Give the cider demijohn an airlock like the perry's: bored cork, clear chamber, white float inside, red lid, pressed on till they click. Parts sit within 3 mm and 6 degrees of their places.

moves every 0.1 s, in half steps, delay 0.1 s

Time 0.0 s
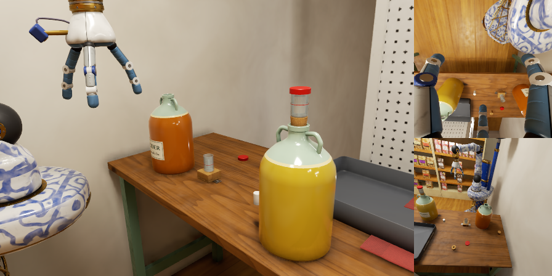C517 R447522398499600500480500598142t500418647i571541647m429541647e366457404

hold
R500494500
R500480500e500482500
R500462500e500464500
R500452500e500454500
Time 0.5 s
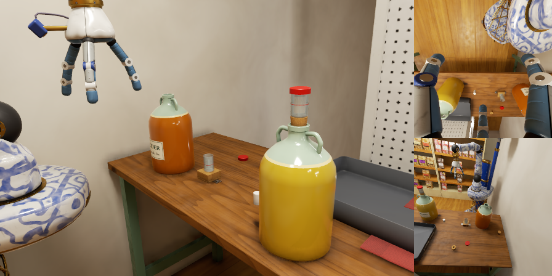C517 R447519398499600500480500598142t500418647i571541647m429541647e366456404

R500454500e500456500
R500460500e500456500
R500478500e500468500
hold
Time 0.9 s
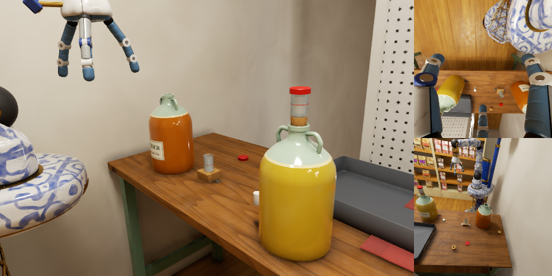C517 R447510398499600500480499598142t500418647i571541647m429541647e366447404

hold
R500498500
hold
hold
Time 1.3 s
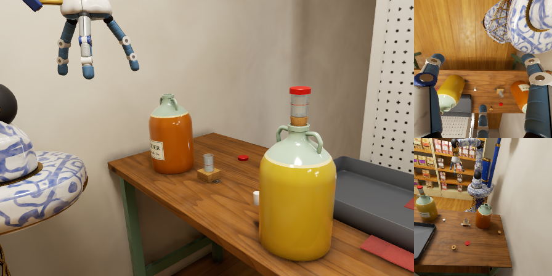C517 R447510398499600500480499598142t500418647i571541647m429541647e366445404

B502501500
B507503500
B515505500
B524508500
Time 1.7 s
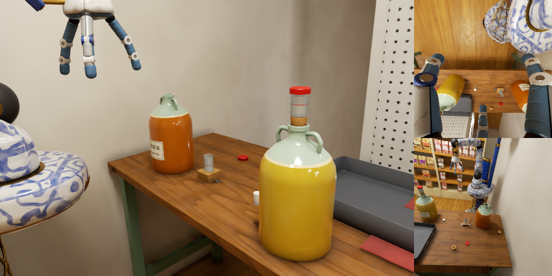C517 R448509399499600500480499598142t500418647i571541647m429541647e367445405

B531510500
B537512500
B542514500
B546516500
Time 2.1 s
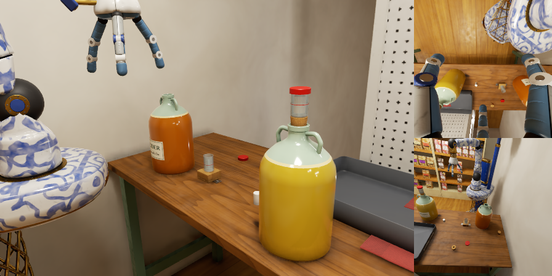C517 R461509406499600500480499598142t500418647i571541647m429541647e378445411

B547517501
B547516501
B546515500
B544515500
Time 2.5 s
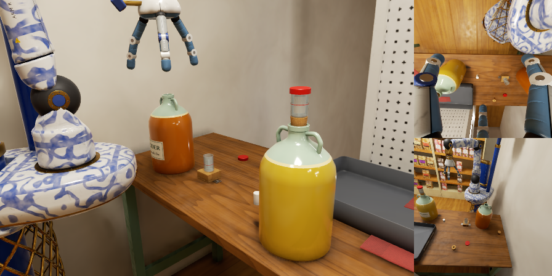C517 R479509417499600500480500598142t500418647i571541647m429541647e396445422

B540514500
B533511500
B526509500
B519506500
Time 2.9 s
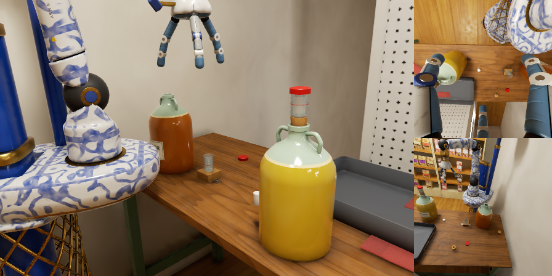C517 R494509425499600500480500598142t500418647i571541647m429541647e412445431

B511504500
hold
hold
hold
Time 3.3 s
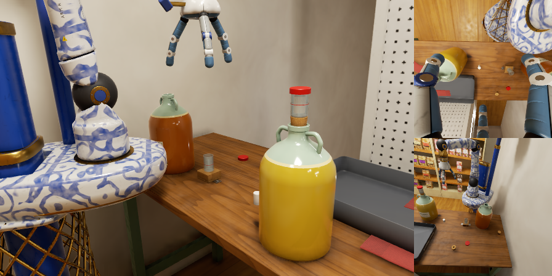C517 R497509427499600500480500598142t500418647i571541647m429541647e417445434

hold
hold
hold
R514516523t500505500i495497500m505497500
R531534546t500511500i491495500m509495500
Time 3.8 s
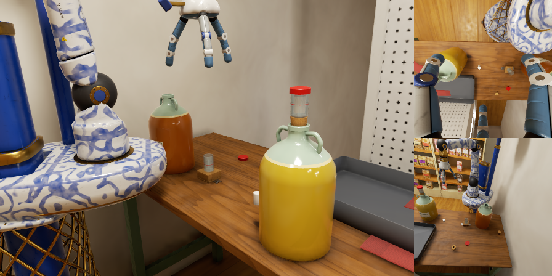C517 R497509427499600500480499598142t500418647i571541647m429541647e416445434

R542550566t500511500i490494500m510494500
R547558573t500509499i491495499m509495499
R548562575t500507500i491495500m509495500
R550564577t500505500i490495500m510494500
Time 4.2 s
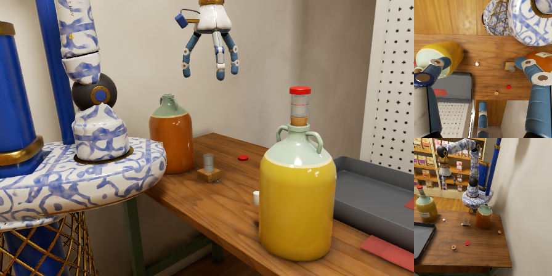C517 R505519439499600500480500598121t500431647i559534647m441534647e425444439

R548564577t500506500i490494500m510494500
R548566577t500507500i490494500m510494500
R548566577t500508500i490494500m510494500
R550564577t500508500i490494500m510494500
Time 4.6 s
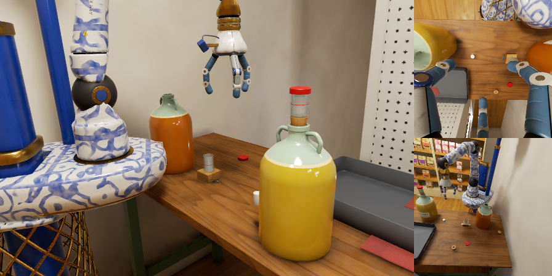C517 R515533455498600499480500598098t500439647i548528647m452527647e439445450

R548564577t500508500i490494500m510494500
R548564577t500508500i490494500m510495500
R548564577t500509500i496497500m505498500
R548564577t500511500i496498500m504498500
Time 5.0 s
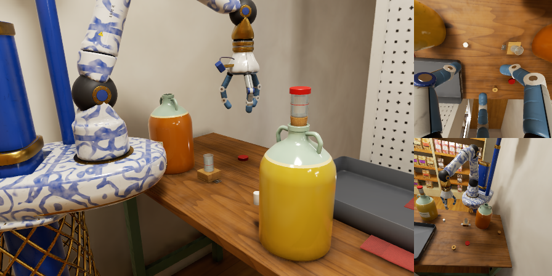C517 R526546471498600499480501598073t500449647i536521647m464521647e453450463

R545562581t500512500
R545562583t500506499i489494497m511493497e551548557
R543560582t500501500i499499500m501499500e549552557
R543562582t500502500e548556553
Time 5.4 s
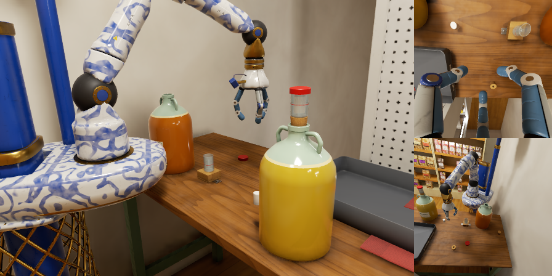C517 R536560488499600499480501598056t500462647i531518646m470518646e465459475

R543562580e547560548
R541564580504500499500t500502500e545566548
R541566580i501501500e543572546
R541568580e542580541
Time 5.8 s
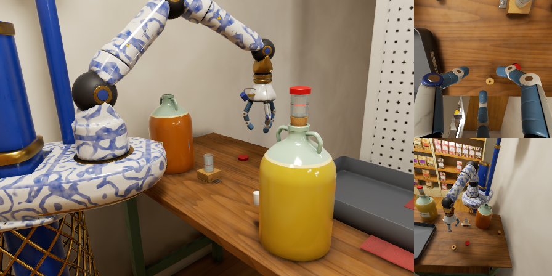C517 R545573505499600499480500598056t500463647i531518647m469518647e476472486

R540570576
R537568567
R528558551
R521546534
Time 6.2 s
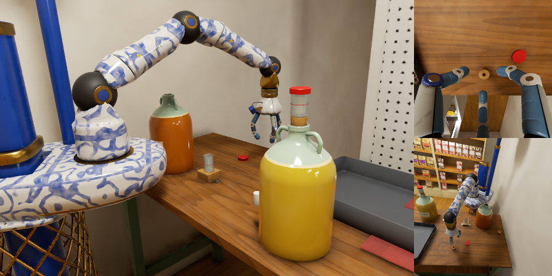C517 R553587520499600499480500598057t500463647i532518647m469518647e485491494

R510524516
R503508505
hold
R500498500500500498500
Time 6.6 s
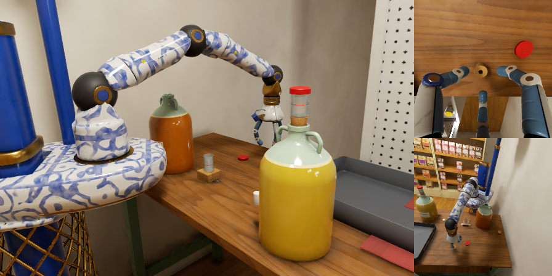C517 R555594525499600500480500598057t500463647i532518647m469518647e488498496

hold
hold
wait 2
R502498500
hold
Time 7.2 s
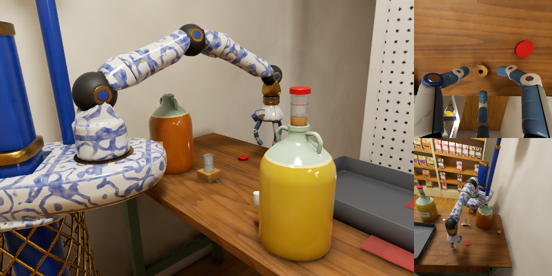C517 R555594525500600500480500598057t500463647i532518647m469518647e487497496

R502500498
hold
hold
hold
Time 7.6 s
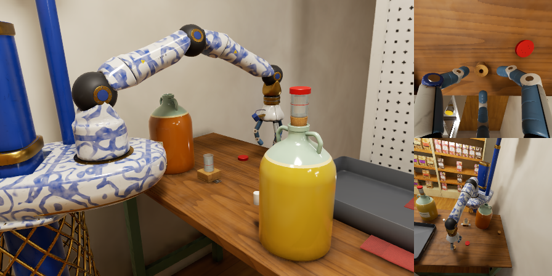C517 R556594525500600500480500598057t500463647i532518647m469518647e487498496

R504518501t500505500i495497500m505497500
R510536502
R510544502t500505500i495497500m505497500
R504538501t500505500i495497500m505497500
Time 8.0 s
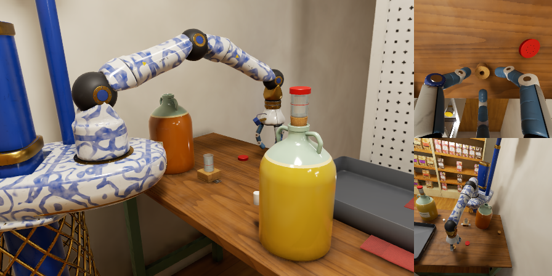C517 R557598525500600500480500598048t500468647i528516647m473516647e489501496

R500534500t500505500i495497500m505497500
R500532500t500505500i495497500m505497500
R500518500t500505500i495497500m505497500
R500506500t500505500i495497500m505497500
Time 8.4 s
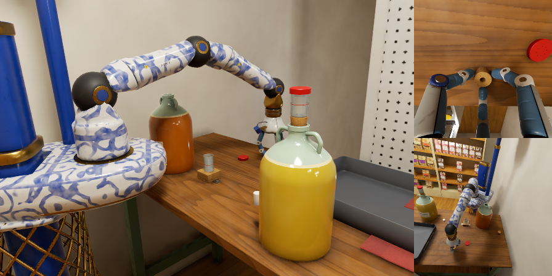C517 R557606525500600500479500598036t500474647i523513647m478513647e491506496

Rt500505500i495497500m505497500
Rt500501500i498499499m502499499
Rt500505498i492495496m508495496
Rt500510495i486492493m514492492
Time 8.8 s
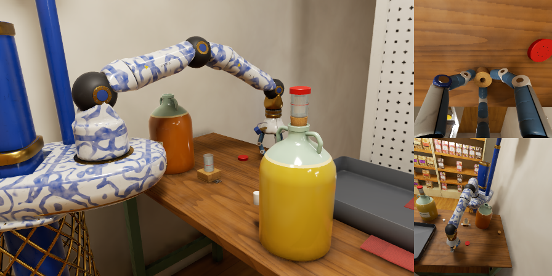C517 R558606525500600500479500598031t500476647i520512647m480511647e491507496

Rt500513494i483490491m517490491
Ri484491492
R498496500m516491492
R488474500
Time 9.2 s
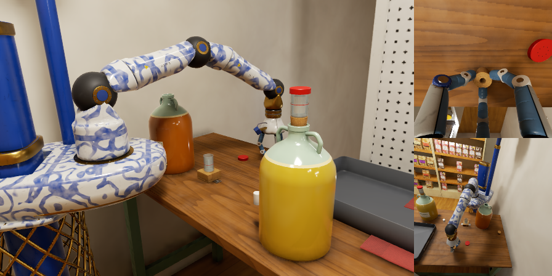C517 R557606525500600500479500598028t500477646i519511646m481511646e491507496

R476450500
R453432500
R433426499
R423420497498500502500e435408503
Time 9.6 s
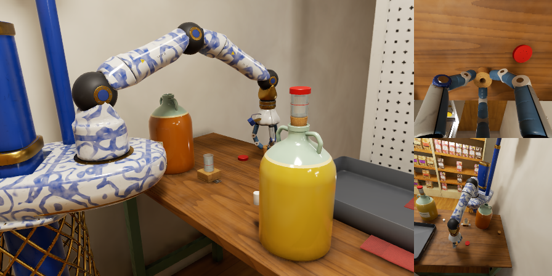C517 R550595525501600500480500598028t500477646i519511646m481511646e486496496

R421420497e433416499
R423422499e435422491
R423420499e434426485
R423420499
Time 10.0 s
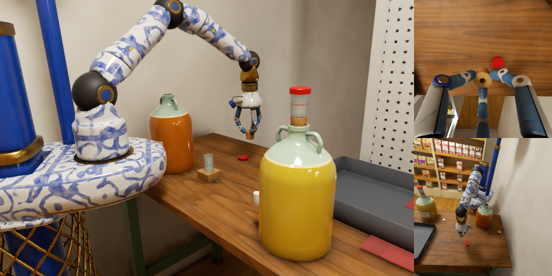C517 R534579525501600500480500598028t500477646i519511646m481511646e472477495

R421418499
R423420499497500504500
R425420500
R425422502
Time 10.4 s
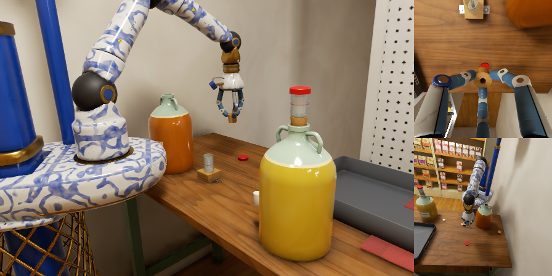C517 R518562525500600500480500598028t500477646i519511646m481511646e457462489

R423422501
R419422501
R419424501498500502500
R416426502
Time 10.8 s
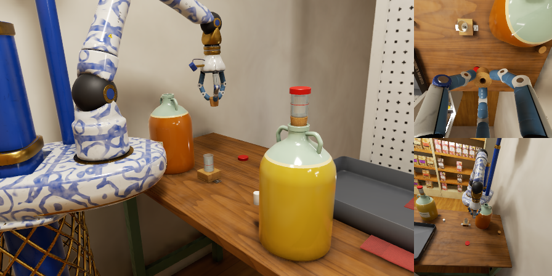C517 R501546525500600500480500598028t500477646i519511646m481511646e445452479

R415428502
R411434501
R408438503498500502500
R407446501
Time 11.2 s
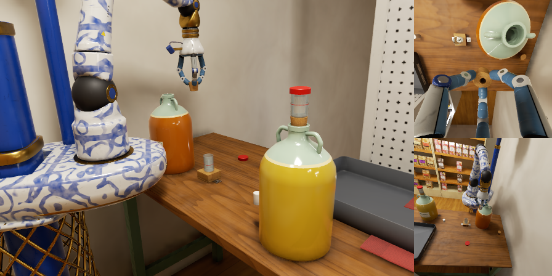C517 R483531526500600500480500598028t500477646i519511646m481511646e435446466

R409454501497500504500
R425464502
R445476501
R469488501
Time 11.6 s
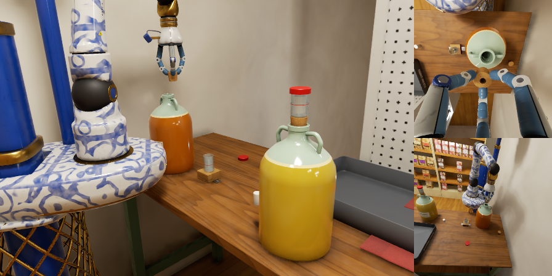C517 R466523526499600499480501598028t500477646i519511646m481511646e430444456

hold
hold
hold
R495522495
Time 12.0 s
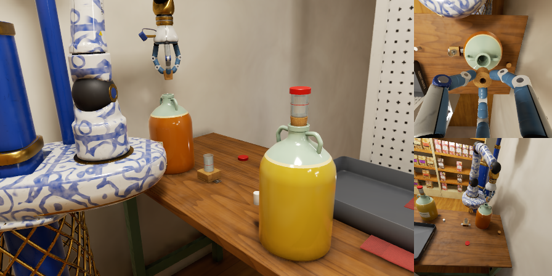C517 R463522526498600498480501598028t500477646i519511646m481511646e430444455

R491544492
R491552492
R495548495
R496540497
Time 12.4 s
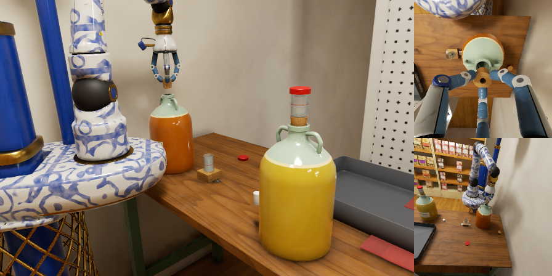C517 R462531525498600498480501598028t500477646i519511646m481511646e430444455

R498532500
R500528500
R500524500
R500514500
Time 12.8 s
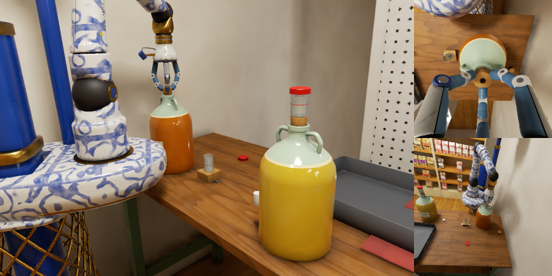C517 R461538525498600498480502598028t500477646i519511646m481511646e430444457

hold
R500502500
hold
Rt500509496i489492494m512493494
Rt500503499i496497499m504498499
Rt500499500i501500500m499500500
Rt500499500i501501500m499501500
